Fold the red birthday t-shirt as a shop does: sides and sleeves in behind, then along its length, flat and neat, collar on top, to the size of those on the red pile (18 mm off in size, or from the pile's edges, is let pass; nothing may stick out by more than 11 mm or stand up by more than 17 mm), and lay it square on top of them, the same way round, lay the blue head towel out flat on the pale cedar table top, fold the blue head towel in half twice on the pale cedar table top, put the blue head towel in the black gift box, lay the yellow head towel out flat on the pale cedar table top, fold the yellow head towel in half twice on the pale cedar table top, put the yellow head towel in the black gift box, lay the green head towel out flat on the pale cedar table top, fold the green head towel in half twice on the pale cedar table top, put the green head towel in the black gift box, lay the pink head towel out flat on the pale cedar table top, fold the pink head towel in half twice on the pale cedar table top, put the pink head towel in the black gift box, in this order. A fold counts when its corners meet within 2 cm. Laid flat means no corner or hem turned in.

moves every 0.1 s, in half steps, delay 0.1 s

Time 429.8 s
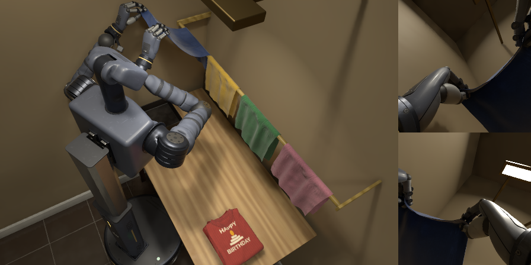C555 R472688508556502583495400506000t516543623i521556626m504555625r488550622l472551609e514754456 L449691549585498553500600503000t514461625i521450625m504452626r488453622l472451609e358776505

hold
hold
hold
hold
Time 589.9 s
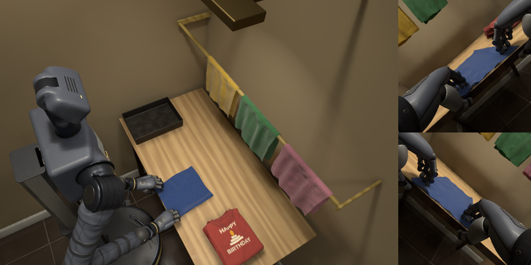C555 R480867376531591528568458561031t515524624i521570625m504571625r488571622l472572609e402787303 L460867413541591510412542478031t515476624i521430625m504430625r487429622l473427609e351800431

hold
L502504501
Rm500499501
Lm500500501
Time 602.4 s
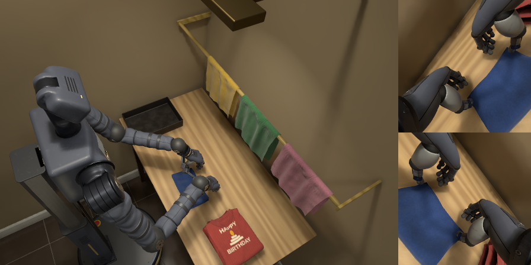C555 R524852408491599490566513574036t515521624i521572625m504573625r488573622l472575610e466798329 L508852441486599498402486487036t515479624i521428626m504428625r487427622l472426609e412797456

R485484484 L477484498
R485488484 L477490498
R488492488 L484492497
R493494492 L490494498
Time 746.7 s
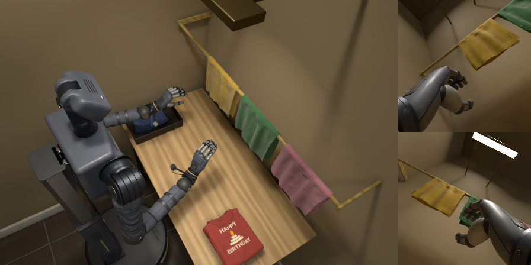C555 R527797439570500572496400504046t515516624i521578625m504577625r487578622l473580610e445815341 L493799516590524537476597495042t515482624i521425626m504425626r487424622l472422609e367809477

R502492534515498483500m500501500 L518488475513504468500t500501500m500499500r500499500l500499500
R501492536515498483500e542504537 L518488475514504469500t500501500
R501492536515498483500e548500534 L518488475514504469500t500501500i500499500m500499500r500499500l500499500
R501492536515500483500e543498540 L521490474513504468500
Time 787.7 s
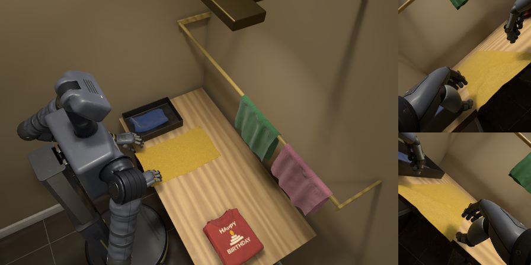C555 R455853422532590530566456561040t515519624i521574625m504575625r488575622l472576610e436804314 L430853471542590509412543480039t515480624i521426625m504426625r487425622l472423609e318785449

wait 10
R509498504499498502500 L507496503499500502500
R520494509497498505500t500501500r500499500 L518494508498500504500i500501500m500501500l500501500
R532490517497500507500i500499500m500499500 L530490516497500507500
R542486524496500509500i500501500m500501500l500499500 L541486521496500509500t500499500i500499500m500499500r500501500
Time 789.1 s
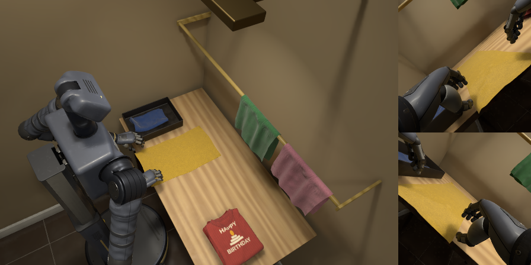C555 R457852423531591529566458562040t515519624i521574625m504575625r488575622l472576610e437805315 L431852472541591509412542480039t515480624i521426625m504426625r487425622l472423609e319786451

R551482528493500510500t501505499i500498500m500499500r500499500e533518524 L551482528495500511500t501494500i500501500m500501500
R559480530493500510500t500501500m500498500r500499500 L558482532495500511500t500498500r500502500l500501500
R563482531492500512500t500505500m500499500 L562482533494500513500t501496500i500503500
R562484533494498513500t500499500i500499500m500498500r500499500l500499500 L563484531494500513500t500501500m500501500l500502500
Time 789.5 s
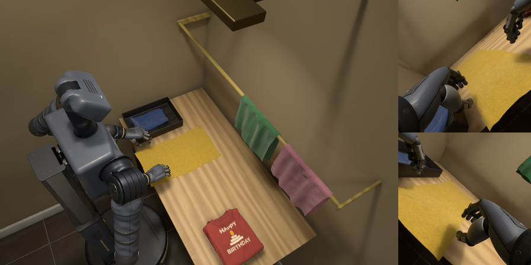C555 R469848430523594524569466564036t515522624i521573625m504573625r488573621l472575610e445809322 L443848478533594505408534478035t515477624i521427625m504427625r487427622l472424609e329794465

R562488533494498513500t500504500i500498500m500499500r500499500 L563488531494502513500t500497500i500501500r500501500
R563490531494500513500t500499500i500499500m500498500r500499500 L561492531494502513500t500501500
R562494533492500512500t500504500i500499500m499500500r500499500e559512545 L562494533495500511500m500501500
R560498532492500512500t500499500i500501500m500501500l501499500e559508545 L562496533495500511500t500501500m500499500r500501500
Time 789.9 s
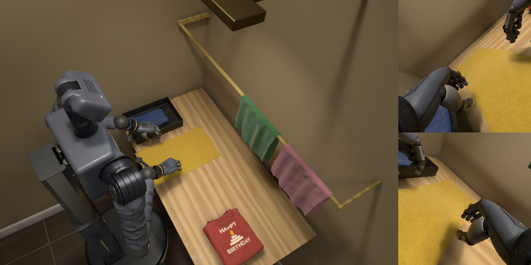C555 R480846436515597521571475566032t515524624i521571625m504572625r488573621l472574610e453812328 L454847484525597501406525478032t515476624i521429625m504428625r487428622l472426609e340798475

R561500535495500511500t500498500i500500501m500499500e554506545 L564498532493500510500t500501500m500501500
R559500539496500509500i500499500r500499500 L567500531494500508500m500499500l500501500
R561500539494500508500t500499500i500499500 L567500531496500509500t500495499i500502500m500501500
R559502543496498509500m500501500 L566500533496500509500t500499500i500501500m500501500
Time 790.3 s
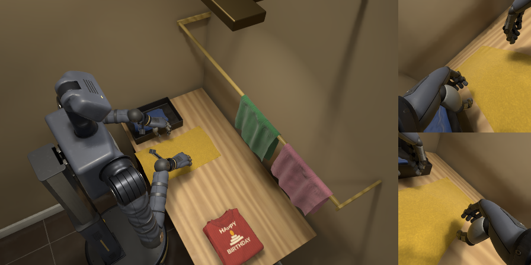C555 R493846443507598516573484567033t515523624i521571626m504571625r488572621l473574610e465813339 L468846491518598497404516477034t515477624i521429625m504428625r487429622l472426609e356803483

R559502545496498509500m500499500 L566502533496500509500t500496500i500502500
R559504543496500509500i500499500m500501500l500499499 L566504533496500509500t500502500i500500501m500502500r500501500
R559504543496500509500t500505499i500497499m500499500 L567504531496500509500t500502500m500501500
R557504544496500509500t500499500i500499500m500501500r500499500 L566504533496500509500t500502500l500501500
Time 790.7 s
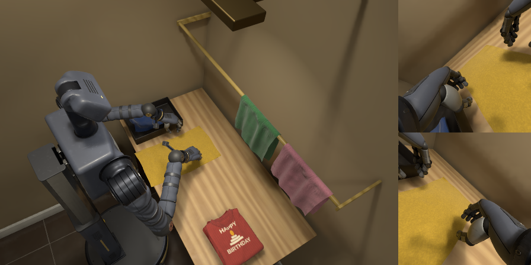C555 R505847453500599512573491568033t515523624i521570625m504571625r488571621l473573609e474813351 L482847498510599494403509476029t515474624i521430625m504429625r487429622l472427609e374804489

R555504543496500509500t500504500i500498500m500499500 L564504532496500509500i500500499
R553506542496498509500t500499501i500501501e546478552 L563506531496500509500i500501499
R552508540496498509500t500504500i500499500e560468546 L562508529497500507500
R554508536494500508500t500499500i500501500m500501500l500499500e557464544 L560508528497500507500
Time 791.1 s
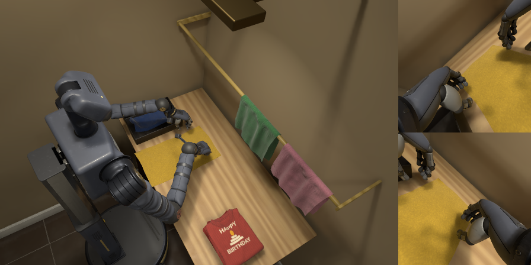C555 R517848462493599508573499569029t515526624i521568625m504571625r488570621l473573609e483809363 L495848505503599490403501476031t515476624i521430625m504430625r488430622l472428609e391802492

R554508532495500506500m500499500e541468545 L556510526496500509500t500496500i500502500m500501500
R548512529497500507500 L554512527496500509500t500501500i500499500m500499500
R549524527 L549524527t500494499i500503500m500502500
R547538526499500502500 L546538524500500500500t500501500i500499500m500501500
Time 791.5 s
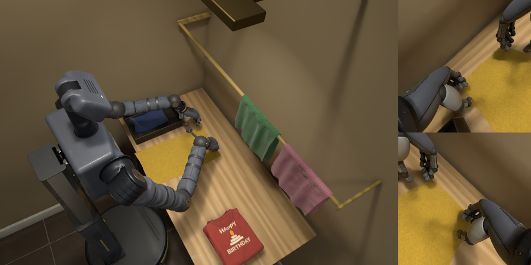C555 R528851469487599504572507569030t515525624i521569625m504570625r488570621l473572609e493802373 L507851511496599487403493477028t515474624i521431625m504430625r488430622l472428609e408797493

R532544517 L532546517m500501500
R516542508 L517544510t500503501
R504536502 L504536502
R500526500 L498524499
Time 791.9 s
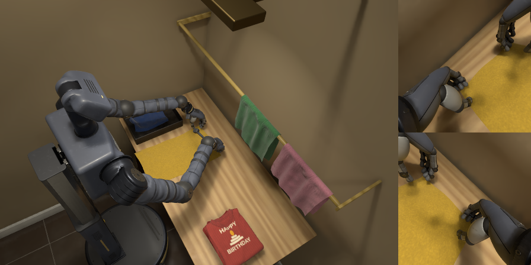C555 R535861473486599504572508569030t515525624i521569625m504570625r488570621l473572609e494799381 L515861515496599486403493477029t515475624i521430625m504431625r488430622l472428609e421793490

R498514499 L498514499
hold
R500500500
hold
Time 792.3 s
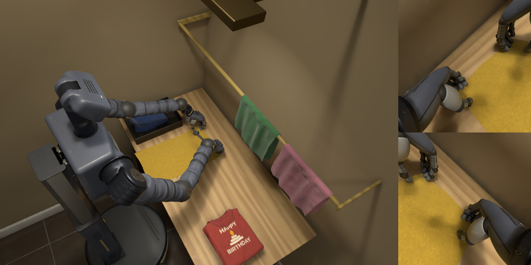C555 R535863473486599504572507569030t515525624i521569625m504570625r488570621l473572609e493799381 L515863515496599486403493477030t515476625i521430625m504431625r488430622l472428609e421793490

hold
hold
R500502500 L500502500
L500504500
R500502500 L500504500
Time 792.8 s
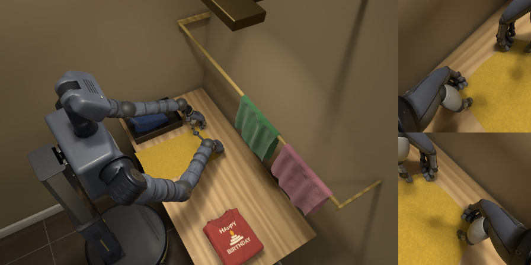C555 R535863473486599504572507569030t515525624i521569625m504569625r488570621l473572609e493799381 L515864515496599487403493477030t515476625i521430625m504431625r488430622l472428609e421793489

hold
L500504500
R500502500m500500501
R500502500
Lm499499501
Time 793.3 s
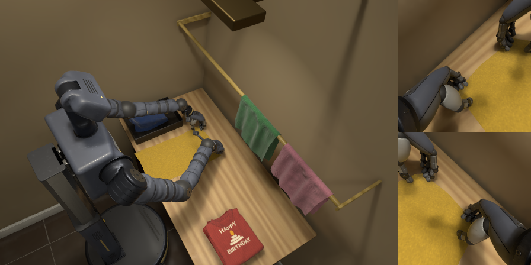C555 R535863473486599504572507569029t515525624i521569625m504569625r488570621l473572609e493799381 L515864515497599487403493476030t515476625i521430625m504432624r488430622l472428609e422793489

Lm499498501
hold
R502502501m500501500 L501502503m500498502
R505502503 L503502504
R509502504 L506502505
R511502505 L510502507m500497501
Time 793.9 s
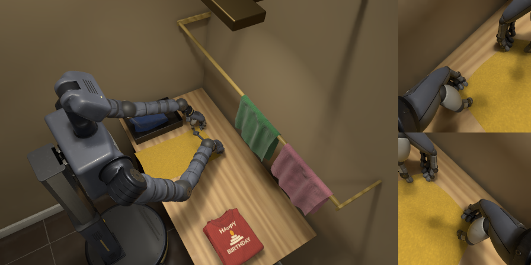C555 R535864473486599504572507569029t515525624i521569625m504568625r488570621l473572609e493799382 L515864515497599487403493477029t515476625i521430625m504432625r488430622l472428609e422793489

R510502507m500502501 L513502506m500496501
R510502507 L511502505m500496501
R511502505 L509502504m500495501
R509502504m500503501 L507502503
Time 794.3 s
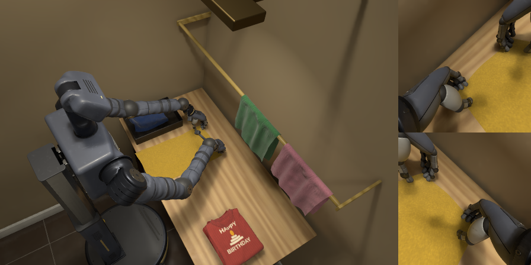C555 R537864475486599504572507569029t515525624i521569625m504568625r488570621l473572609e494797384 L517864516496599487403493477030t515476625i521430625m504432625r488430622l472428609e426791489

R505504503 L505504503
R504504502m500504501
Rm499504502 L504502502
hold
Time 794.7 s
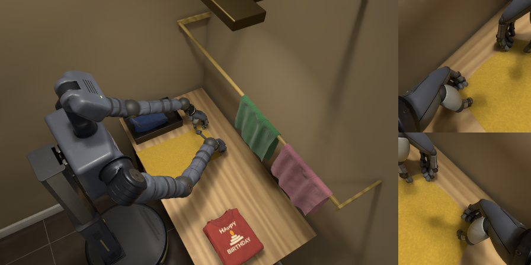C555 R538864475486599504572507569029t515525624i521569625m504568624r488570621l473572609e494797385 L518864517496599487403493477030t515476625i521430625m504431625r488430622l472428609e428789489

Rm499504502 Lm499496502
hold
Rm500505502
Lm500497501
R500504500 Lm500498501
R500498500m500505502 L499498502
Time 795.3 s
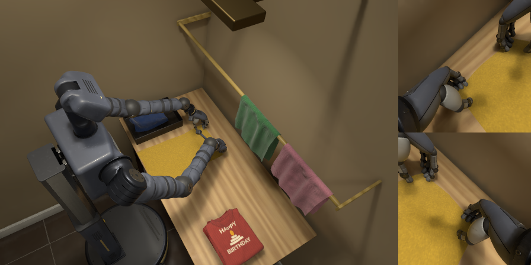C555 R539863475487599504572507569029t515525624i521569625m504569625r488570621l473572609e494796385 L519864517497599487403494477030t515476625i521430625m504430626r488430622l472428609e428789489

R500492500t500499500m500506502 L500490500
R500482500 L500482500
R500474500i500501500m500500499r500501500l500501500 L500474500t500501500m500500499
R500468500m500497498 L497468501m500501499
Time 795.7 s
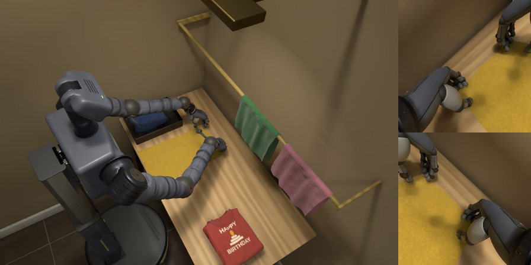C555 R539861475486599504572507569033t515524624i521569625m504574627r488570621l473572609e495797385 L519861517496599486403493476031t515476625i521430625m504428626r488430622l472428609e427790489

R498466499501500498500t500499500i500502500l500502500 L496466498501500498500t500502500i500499500r500499500l500499500
R491468496503500495500i500501500r500501500 L494470495504502497500t500501500
R484472492502500492500t500498500i500502500m500501500r500502500l500502500 L485474493504502495500t500502500i500498500m500499500r500498500l500498500
R477476487502500492500i500501500m500501500 L477474487505502494500
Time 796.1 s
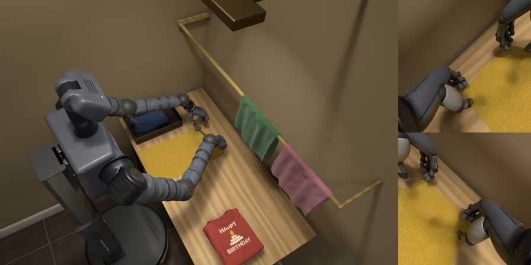C555 R538854475489599505572505569033t515523624i521571625m504571625r488571621l473574609e495798382 L518854516498599488403495477033t515477625i521430625m504429626r487429622l472427609e422791491

R470478484501500494500t500498500i500501500 L468478483505500494500i500498500m500498500r500498500l500498500
R466482484501502494500m500501500 L466482482504500495500t500501500
R469488486501502494500i500501500r500501500l500501500 L470486484504502497500
R475494488500500496500 L477492487504502497500
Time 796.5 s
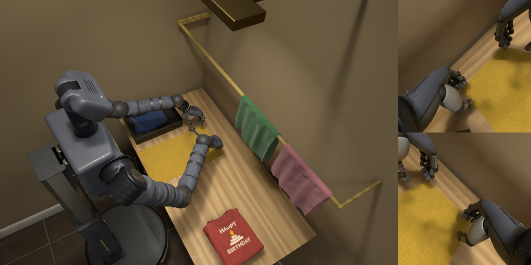C555 R531850471495600506573500568036t515521624i521572625m504573625r488573621l473575609e492802374 L511849513502600493403500478036t515479625i521427625m504427626r487427622l472425609e409797493

R485496491 L482496492
R492498494501500498500
hold
R500500500500500500500 L500500500
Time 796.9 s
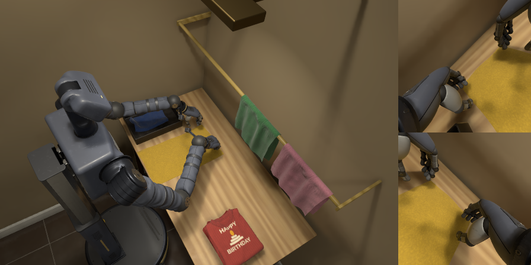C555 R529849470497600507573498568037t515521624i521573625m504573625r488574621l473575609e491804372 L508849512503600494402501478037t515479625i521427625m504427626r487427622l472425609e406799493

hold
R498500499 L498500499
R491498496 L491498496501500498500
R483496490501500498500 L481496489
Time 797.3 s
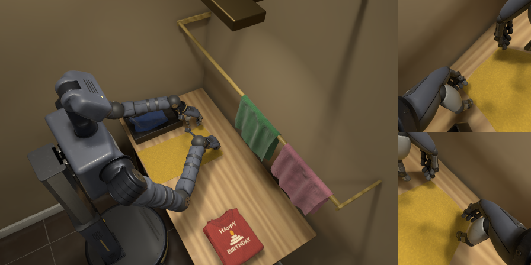C555 R528849470496600506573498568037t515521624i521573625m504573625r488574621l473575609e491804372 L508849511503600494402502478037t515479625i521427625m504427626r487427622l472425609e405799493

R470494484502500496500 L468494483502500496500
R459494479503500495500t500499500 L457494478503498495500t500501500
R446494473503500493500 L445492472503498493500
R439492469505500494500e473520454 L438492467503500493500
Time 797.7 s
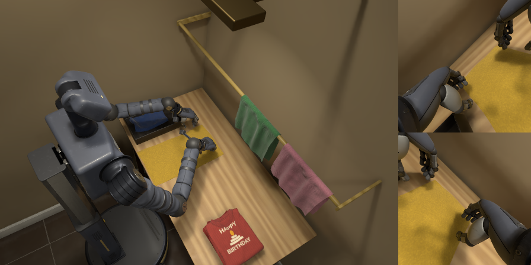C555 R520848465500600508573494568037t515521624i521573625m504573625r488574621l473575609e486807365 L499848507507600496403506477037t515479625i521427625m504427626r487427622l472425609e393802492

R438494467505500494500e473518454 L434494467502500492500
R438496467505500494500i500501500m500501500l500501500e467516456 L434496467502500492500i500499500r500499500l500499500
R438498467503500493500 L436498466503500493500
R437498469503500493500 L436498466503500493500
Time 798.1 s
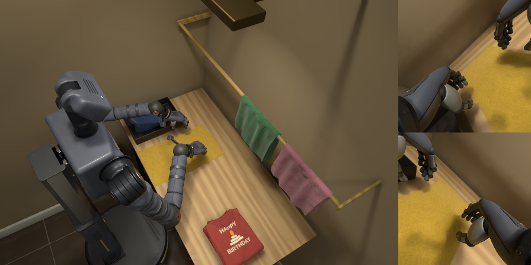C555 R509846459505599512573488567038t514521624i521573625m504573625r488574621l473576609e481810357 L487846500512599498403511477038t515480625i521427625m504427626r487426622l472424609e380804489

R437498469503500495500 L436498466502500492500
R436500466503500495500t501499500r500501500 L436500466502500492500m500499500
R438500467505500494500 L436500468503498493500
R438502467505500494500e461506460 L436500466503498493500
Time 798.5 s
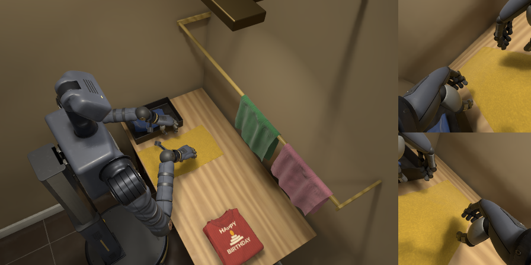C555 R495846452510598514572483567039t515520624i521574625m504574625r488574621l473576609e472813349 L474846493518598500404518477038t515480625i521426625m504426626r487426622l472424609e364804485

R437500469503502493500e460504462 L436502466503500493500
R436502468503502493500m500501500l500501500e456502462 L435504465503500493500t500501500i500499500r500499500l500499500
R433506464504500491500e453500458 L433506464503498493500
R431512463504500491500t500499500i500501500r500501500e452498456 L431510463504498491500m500499500
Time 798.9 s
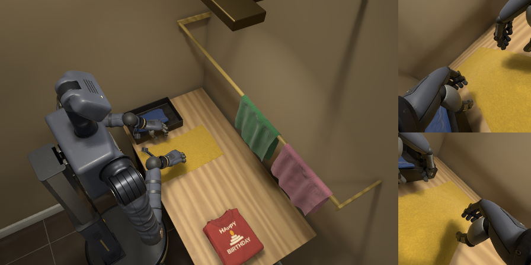C555 R480847444516597518571476566039t515520624i521574625m504575625r488575621l472577609e461814338 L458847485525597503406525477039t515480624i521426625m504426626r487425622l472423609e344801475

R431514463506502492500e451496459 L431514463504500491500
R431518463506502492500 L433518464504500491500t501501500
R435522465504500491500 L435522465504498491500
R438526467503500493500l500501500 L438526467503498493500i500499500r500499500l500499500
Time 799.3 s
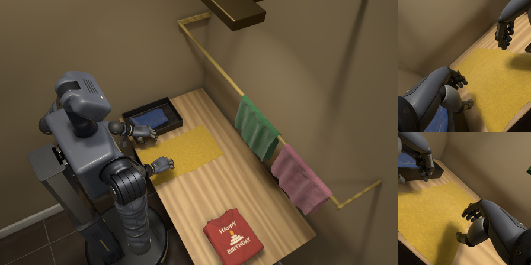C555 R467849437522595522571469564041t515519624i521575626m504575625r488576621l472577609e453813331 L446849478531595506408531477040t515481624i521425625m504425626r487425622l472423609e332796466

R444528469505502494500 L445530470503498493500t500501500
R450532475506502492500 L453532474504500491500
R463536480506500492500e485494489 L463536480504500491500
R474538486505500494500e496498494 L474540486503500493500
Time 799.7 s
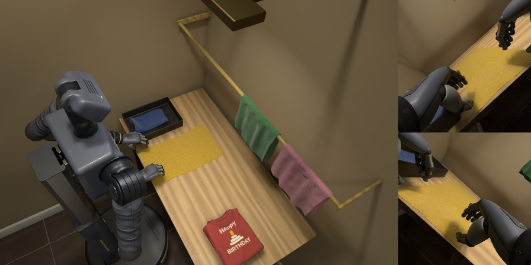C555 R455857431528592526569462562041t515519624i521575626m504575625r488576621l472578609e444811325 L434856472538592509411539478042t515482624i521425625m504425626r487424622l472422609e322790450

R485534491504500495500 L485536491503500495500
R489528495502500496500 L489526495500500496500
R495514497501500498500 L495514497
R498504499
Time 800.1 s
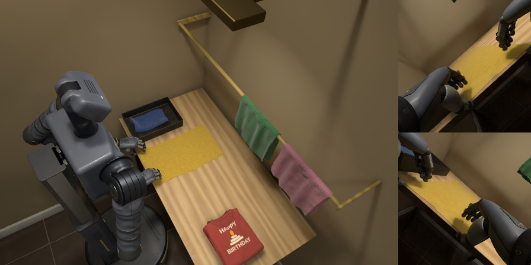C555 R453862429531591528567458561041t515519624i521575626m504575625r488576621l472578609e443811324 L431862470541591510412542478042t515482624i521425625m504425626r487424622l472422609e322790447

hold
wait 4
R502500501
hold
hold
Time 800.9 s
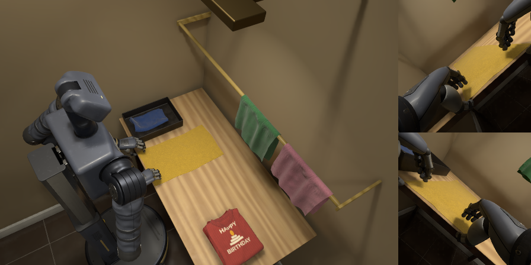C555 R453862430531591528568458561041t515519624i521575626m504575625r488576621l472578609e443811325 L431862470541591510412542478042t515482624i521425625m504425626r487424622l472422609e322790447

hold
R500502500 L498502499
R501506498 L498504499
R502508496 L498508499501500498500
R500510496 L498510499
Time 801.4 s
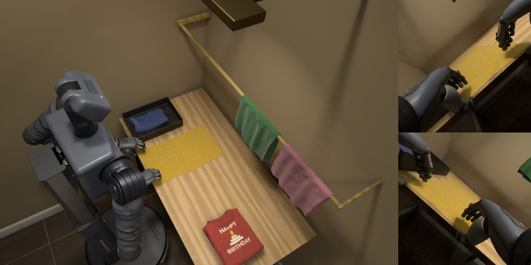C555 R453863429531591528568458561041t515519624i521575626m504575625r488576621l472578609e444811324 L431863470541591510412542478042t515482624i521425625m504425626r487424622l472422609e323790446

R500512496501500498500 L497512501
R501512494 L497512501502500501500
R503512495 L498512499
R503512495 L498512499
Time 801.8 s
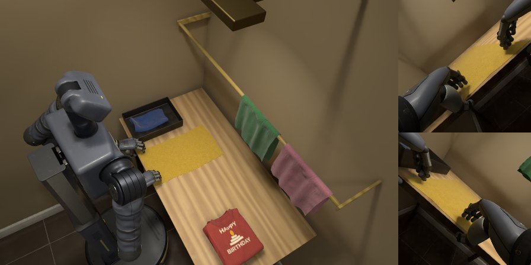C555 R453865428532591528567458561041t515519624i521575626m504575625r488576621l472578609e444811324 L431865470541590510412543478042t515482624i521425625m504425626r487424622l472422609e323791446

R502508496 L498508499
R499506497 L498506499
hold
hold
